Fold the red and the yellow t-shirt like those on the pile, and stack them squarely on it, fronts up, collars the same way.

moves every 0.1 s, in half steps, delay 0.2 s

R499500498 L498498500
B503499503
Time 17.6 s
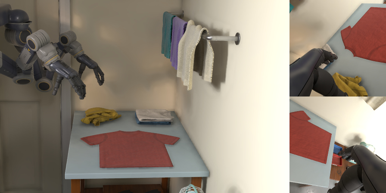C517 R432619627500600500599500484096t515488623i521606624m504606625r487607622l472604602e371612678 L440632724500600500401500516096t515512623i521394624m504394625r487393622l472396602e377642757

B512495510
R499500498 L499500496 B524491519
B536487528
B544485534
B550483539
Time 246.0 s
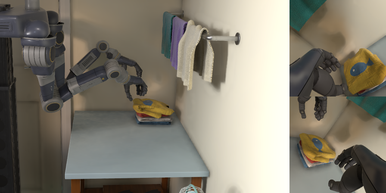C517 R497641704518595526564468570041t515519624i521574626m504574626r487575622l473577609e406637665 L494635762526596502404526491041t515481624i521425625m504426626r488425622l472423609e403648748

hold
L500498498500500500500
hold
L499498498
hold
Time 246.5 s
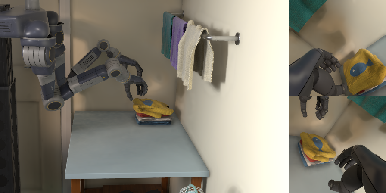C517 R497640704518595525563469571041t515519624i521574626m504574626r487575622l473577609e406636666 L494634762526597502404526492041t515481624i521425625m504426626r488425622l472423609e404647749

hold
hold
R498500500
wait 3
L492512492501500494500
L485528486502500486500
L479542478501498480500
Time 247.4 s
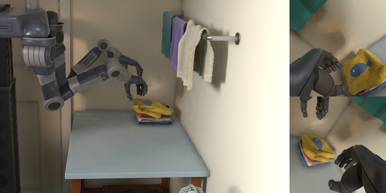C517 R497641704518595525563469571041t515519624i521574626m504574626r487575622l473577609e406636666 L494635762526596502404527492041t515481624i521425625m504426626r488425622l472423609e402648746

L476552473503498474500
L476556471504500470500
L478556474504500470500
L481558477504498470500
L483560477503498472500
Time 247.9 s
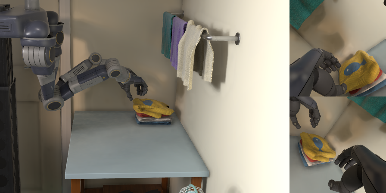C517 R497640704518595525563469571041t515519624i521574626m504574626r487575622l473577609e406636666 L489648756548588504413548492041t515481624i521425625m504426626r488425622l472423609e385651711

L485562478504500474500e473472427
L487562478504500476500e482476450
L488560481503500474500
L492556483504500474500
L498542493504500483500
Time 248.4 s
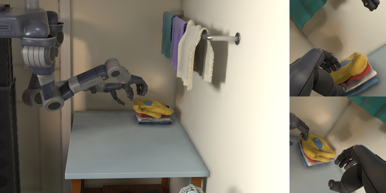C517 R497640704518595525563469571041t515519624i521574626m504574626r487575622l473577609e406636666 L486663750567574506426567492041t515481624i521425625m504426626r488425622l472423609e379645693

L504528501502500490500
L512514501
L515504500
L515498500
L515496500
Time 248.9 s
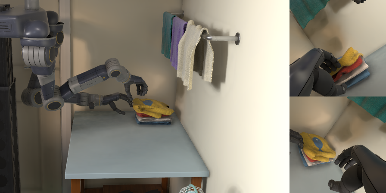C517 R497641704518595525563469571041t515519624i521574626m504574626r487575622l473577609e406636666 L488673749576564508436577493041t515481624i521425625m504426626r488425622l472423609e380645693

L515498500
L513498499
L512498501
L510498501
L507498498
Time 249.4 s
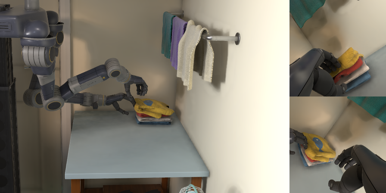C517 R497640704518595525563469571041t515519624i521574626m504574626r487575622l473577609e406636666 L491673749576564508436577494041t515481624i521425625m504426626r488425622l472423609e380646696

L504498499
hold
L500498500
hold
hold
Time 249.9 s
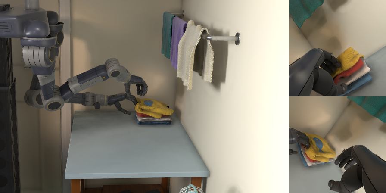C517 R497640704518595525563469571041t515519624i521574626m504574626r487575622l473577609e406636666 L494673749576564508436577494041t515481624i521425625m504426626r488425622l472423609e381647698

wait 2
L484494496
L474486496499500504500
L484468496498500514500
L500450498498500524500
L508438500497500526500
L512432501497500526500
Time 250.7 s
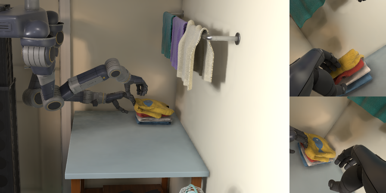C517 R497640704518595525563469571041t515519624i521574626m504574626r487575622l473577609e406636666 L491669749571570507430571493041t515481624i521425625m504426625r488425622l472423609e378646697

L516440502497500528500
L522454503496500532500
L532466506495498536500
L541472508495498536500
L551474509495498536500
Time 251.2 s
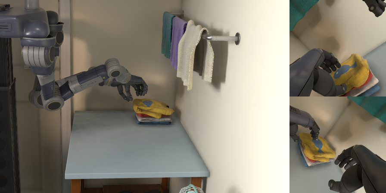C517 R497640704518595525563469571041t515519624i521574626m504574626r487575622l473577609e406636666 L494655749552585505415552493041t515481624i521425625m504426625r488425622l472423609e384651709

L562474509495498534500e600466666
L562474508496498530500e602450633
L550478505498500524500
L533484500498500514500
L513490499
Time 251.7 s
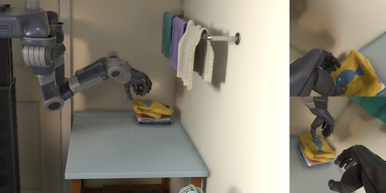C517 R497641705518595525563469571041t515519624i521574626m504574626r487575622l473577609e406636666 L510648752518598502402518490041t515481624i521425625m504426625r488425622l472423609e411644754

L500494498500500500500
hold
hold
L506506500500500502500
L516512500500498506500
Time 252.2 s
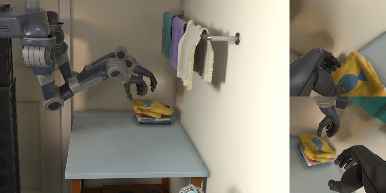C517 R497640704518595525563469571041t515519624i521574626m504574626r487575622l473577609e406636666 L512647752514599501402514490041t515481624i521425625m504426625r488425622l472423609e414642756

L525518498499498510500
L532524498498498514500
L531528500498498516500
L527528499498496516500
L523532500498496516500
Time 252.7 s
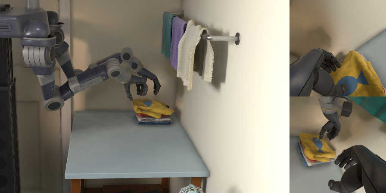C517 R497641704518595525563469571041t515519624i521574626m504574626r487575622l473577609e406636666 L519652752504600500401504488041t515481624i521425625m504426625r488425622l472423609e423637758

L519536499498498514500
L515538500499498512500
L511538499499498510500
L506530500498498508500
L502522499499498504500
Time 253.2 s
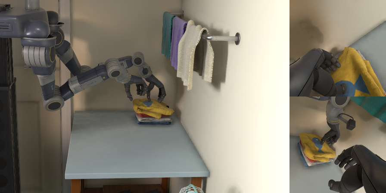C517 R497640704518595525563469571041t515519624i521574626m504574626r487575622l473577609e406636666 L524661753491600499401491486041t515481624i521425625m504426625r488425622l472423609e429633758

L502510499
L504502499
L506500500500500500500
L509500498
L511500499
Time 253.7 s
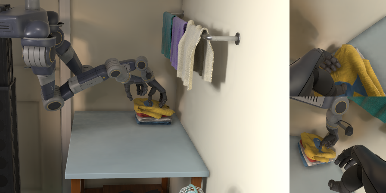C517 R497640704518595525563469571041t515519624i521574626m504574626r487575622l473577609e406636666 L526667753487599498402486485041t515481624i521425625m504426625r488425622l472423609e432632757

L510500501
L508500500
L509500498
L507498498
L504498499
